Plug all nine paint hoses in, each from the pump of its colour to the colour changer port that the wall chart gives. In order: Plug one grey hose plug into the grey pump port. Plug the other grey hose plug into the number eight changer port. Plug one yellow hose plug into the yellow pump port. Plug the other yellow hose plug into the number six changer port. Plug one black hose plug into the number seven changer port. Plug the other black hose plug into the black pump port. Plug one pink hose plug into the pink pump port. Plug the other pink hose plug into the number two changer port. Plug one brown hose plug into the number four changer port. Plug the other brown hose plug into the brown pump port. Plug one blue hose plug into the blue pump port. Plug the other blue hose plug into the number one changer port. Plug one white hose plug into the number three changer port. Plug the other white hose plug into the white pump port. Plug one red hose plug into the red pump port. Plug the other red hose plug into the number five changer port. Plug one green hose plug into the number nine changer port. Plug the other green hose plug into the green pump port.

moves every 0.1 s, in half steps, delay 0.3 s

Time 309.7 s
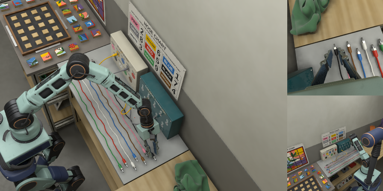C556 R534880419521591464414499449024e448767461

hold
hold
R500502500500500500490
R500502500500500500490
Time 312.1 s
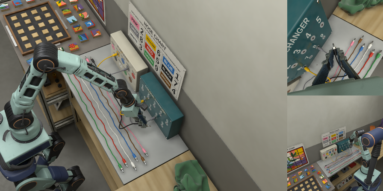C556 R519858451542591493485500401014e421741449

R507538544502446501500
R519542523502452501500
R521538513504468502500
R518526510503486499500
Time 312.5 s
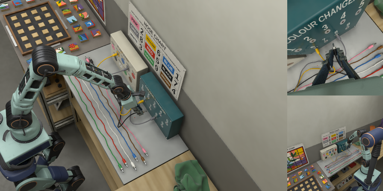C556 R515862469540591511528499404014e423741443

R510512506501496498500
R504504502
hold
hold
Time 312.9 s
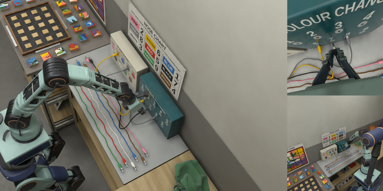C556 R519869473536591521550500414014e433746435

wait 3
R502500501500498500500
R506502502
R507502503
R509500504
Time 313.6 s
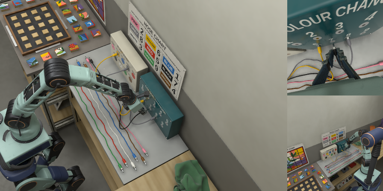C556 R519870473536591521551500414014e433746435

R511500505
R510500506
R508500506
R510500506500500500500
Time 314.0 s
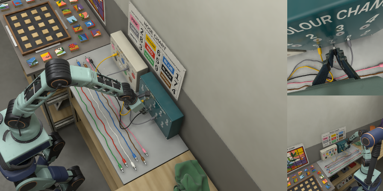C556 R521870474536591522551500414014e434747435

R513500505
R511500505
hold
hold
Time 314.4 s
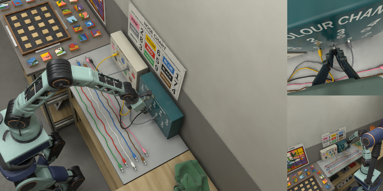C556 R522870475535591521552500414014e436748436

R510500506502500496500
R516498509
R521496513504500495500
R526496515
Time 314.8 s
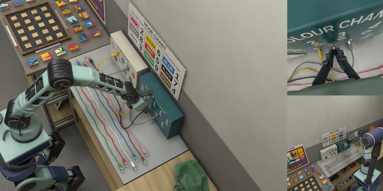C556 R523870475535591522552500414014e436749436

hold
hold
R518496510
hold
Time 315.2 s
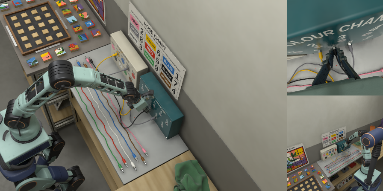C556 R525870476535591522552501414015e437750436

hold
R507498503502500496500
R498500499498500499500
R497500497
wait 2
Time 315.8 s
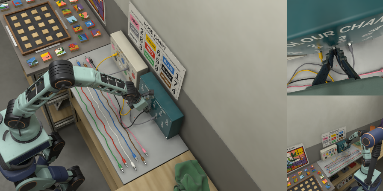C556 R525870476535591522552501414014e437750436

R496500498499500502510
R497500497499500502506
hold
R500500500
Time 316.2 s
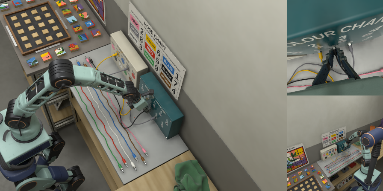C556 R525870476535591522552500415014e437749437

hold
hold
hold
R492480494
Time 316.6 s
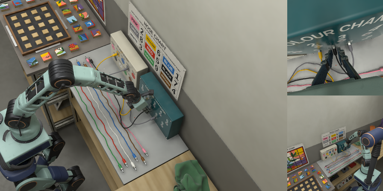C556 R524870476535591521552500415021e437749437

R482456490
R472430484500494500500
R466418483500486500500e443462461
R454410491500478500500
R442412508502470501500
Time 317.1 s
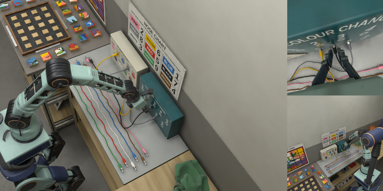C556 R522863474535591522552500415021e430744435

R431432540502466501500
R425458566499468502503
R425482586499468502500
R428494594501466503500
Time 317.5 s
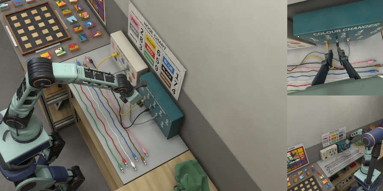C556 R513847473532591527564500423021e419738429

R431498592502466501500
R431500592500468500500
R430500594500468500500
R430500594502468501500
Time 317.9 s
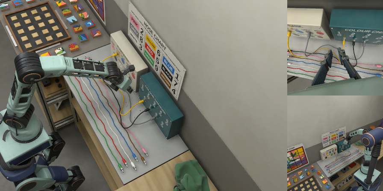C556 R495841492523591535583500444024e411734432

R432500591502468501500
R431500592502468501500
R430500594501468503500
R431500592499468502500
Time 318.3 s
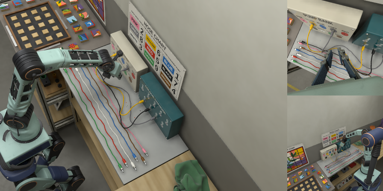C556 R482841510516591538593500462024e410734435

R431500592500468500500
R430500594502468501500
R428504594502468501500
R434512590502470501500
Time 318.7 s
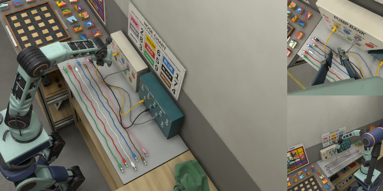C556 R467841530505591541599501485024e414736440

R441536584502468501500
R452560573502468501500
R470576550503470499500
R484580528503470499500
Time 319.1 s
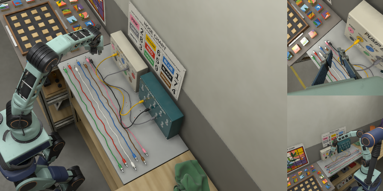C556 R452842550496591541600501509024e420740449

R496574516502468501500
R501564509502470501500
R500550506503480499500e541542511
R498536504501488498500
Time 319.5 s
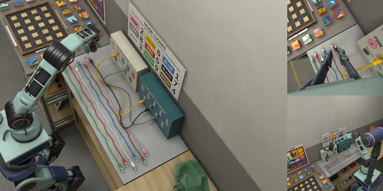C556 R444859562485591539594501535024e435754462

R501518503500494500500
hold
R501500498
hold
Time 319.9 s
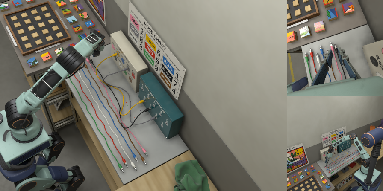C556 R444869563479591536588501548024e442761464

hold
hold
hold
hold
